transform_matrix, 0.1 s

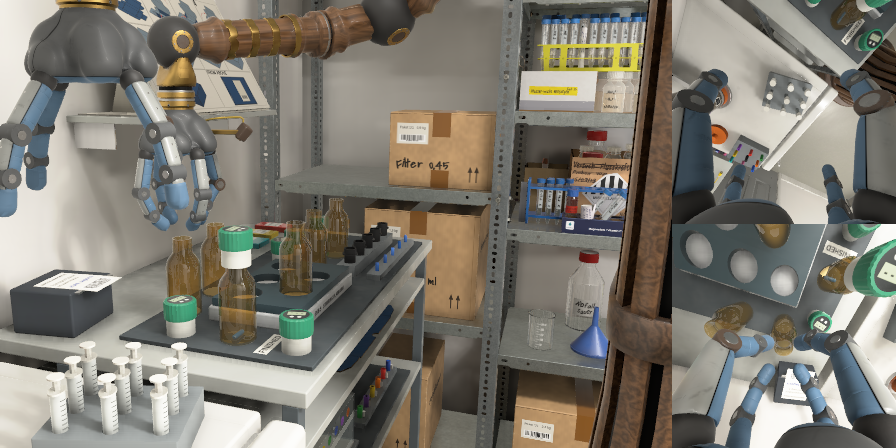R 655 141 179, 0 0 -100, 30 96 0, 46, tips 0 -33 179, 33 0 178, 0 33 179, -33 0 179. L 476 451 291, 0 0 -100, -1 -100 0, 195, tips 0 110 179, 110 0 179, 0 -110 179, -110 0 179. Base. Camera -71 910 398, 48 -85 -22, -87 -49 1
right matrix: -0.955 0.296 0.002 0.655 0.296 0.955 0.002 0.141 -0.001 0.003 -1.000 0.179; gripper: 0.046; thumb: 0.000 -0.033 0.179; index: 0.033 0.000 0.178; middle: 0.000 0.033 0.179; ring: -0.033 0.000 0.179
left matrix: 1.000 -0.010 -0.001 0.476 -0.010 -1.000 0.000 0.451 -0.001 0.000 -1.000 0.291; gripper: 0.195; thumb: 0.000 0.110 0.179; index: 0.110 0.000 0.179; middle: 0.000 -0.110 0.179; ring: -0.110 0.000 0.179
base: 0.000 0.000 0.000

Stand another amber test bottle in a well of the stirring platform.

right matrix: -0.955 0.296 0.004 0.656 0.296 0.955 0.003 0.141 -0.003 0.004 -1.000 0.173; thumb: 0.000 -0.032 0.179; index: 0.032 0.000 0.179; middle: 0.000 0.032 0.179; ring: -0.033 0.000 0.178
left matrix: 1.000 -0.009 -0.001 0.476 -0.009 -1.000 0.000 0.452 -0.001 0.000 -1.000 0.291
